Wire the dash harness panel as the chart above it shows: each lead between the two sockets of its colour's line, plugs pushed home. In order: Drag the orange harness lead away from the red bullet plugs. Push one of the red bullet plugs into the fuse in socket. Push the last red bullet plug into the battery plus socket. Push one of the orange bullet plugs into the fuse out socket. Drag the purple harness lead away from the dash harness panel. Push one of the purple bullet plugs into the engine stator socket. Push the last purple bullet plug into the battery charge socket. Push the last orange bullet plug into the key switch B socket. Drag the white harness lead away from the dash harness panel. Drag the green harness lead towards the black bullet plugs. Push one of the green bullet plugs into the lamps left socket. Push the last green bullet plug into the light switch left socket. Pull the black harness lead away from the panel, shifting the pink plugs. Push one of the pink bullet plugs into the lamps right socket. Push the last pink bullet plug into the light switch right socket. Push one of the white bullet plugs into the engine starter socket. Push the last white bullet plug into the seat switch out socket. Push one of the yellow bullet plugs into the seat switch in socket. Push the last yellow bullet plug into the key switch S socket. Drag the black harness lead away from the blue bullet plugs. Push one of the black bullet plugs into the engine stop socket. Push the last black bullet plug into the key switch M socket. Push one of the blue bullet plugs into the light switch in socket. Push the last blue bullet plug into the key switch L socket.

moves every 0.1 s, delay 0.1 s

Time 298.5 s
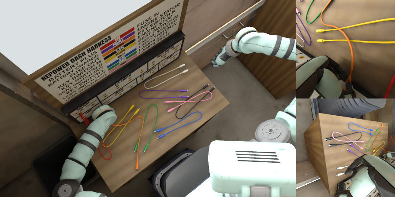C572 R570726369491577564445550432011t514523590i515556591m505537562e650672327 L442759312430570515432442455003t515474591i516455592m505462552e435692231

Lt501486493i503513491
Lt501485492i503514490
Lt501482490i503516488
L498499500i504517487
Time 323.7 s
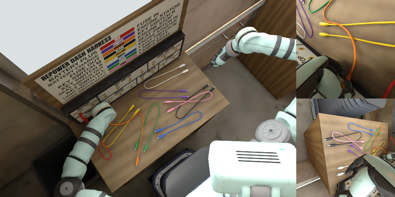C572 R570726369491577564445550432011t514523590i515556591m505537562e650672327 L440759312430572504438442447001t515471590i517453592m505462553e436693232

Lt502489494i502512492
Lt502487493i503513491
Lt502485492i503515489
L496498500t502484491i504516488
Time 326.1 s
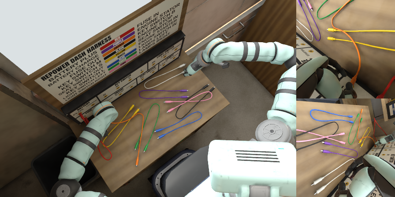C572 R540737358499587549424531443011t514523590i515556591m505537562e631687342 L444749310431572505437443447009t515475590i515444592m505463557e435688231

R452514482492515506500 L499442477500503499500m500500504
R452515482492515506500 L490446471500505498500
R452515483492515506500 L482459462501507498500e495478454
R451516483492515506500 L477474453501509498500m500500501
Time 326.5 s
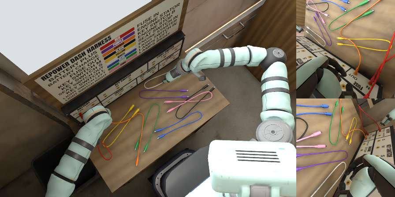C572 R519745350502593537411518458011t514523590i515556591m505537562e613697348 L442726299432573511433445451010t515477590i515444592m505464561e433675219

R451516482492515506500 L474487448500510497500
R452516483492515506500 L474496448500510497500
R453517484493514507500 L476503452501509497500
R457519486493513506500 L479508456500508497500
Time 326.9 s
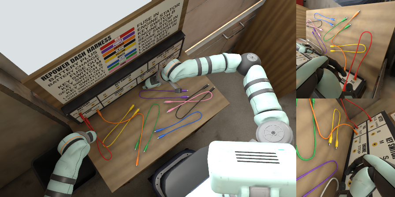C572 R497752343502597524403507478011t514523590i515556591m505537562e594706347 L431722278437575522424448461010t515477590i515444591m505464562e433671192

R470522490495509504500 L483510464500506498500
R483523494498505503500 L488510473500505499500
R493518498499503503500 L494505481
R499513500 L498499488
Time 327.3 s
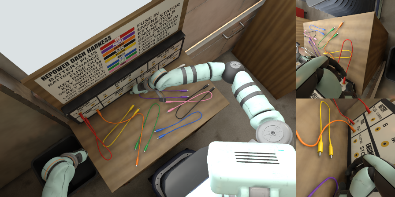C572 R486761339500598518401502489011t514523590i515556591m505537562e582714343 L424726265442576528420450467010t515477590i515444591m505464562e438670176

R501511500 L500497494
R501510500
R501508500
R502505500
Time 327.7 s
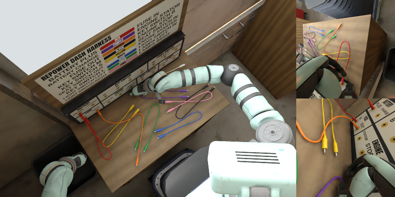C572 R485768338498599517400500490011t514523590i515556591m505537562e581718341 L423727261442576528419450468010t515477590i515444591m505464562e439669173

R502502500
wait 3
Ri499500501
hold
L502498500
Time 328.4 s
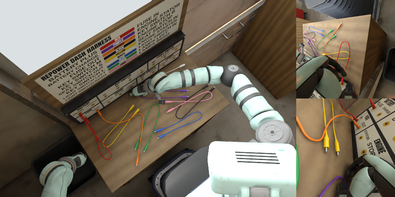C572 R485769338498599517400500490011t514523590i515556591m505537562e582719341 L423727261442576528420450468010t515477590i515444591m505464562e439669173

hold
Ri499500502
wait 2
Rt501505500i501495500
hold
Ri501495500
Rt500502500i500495500
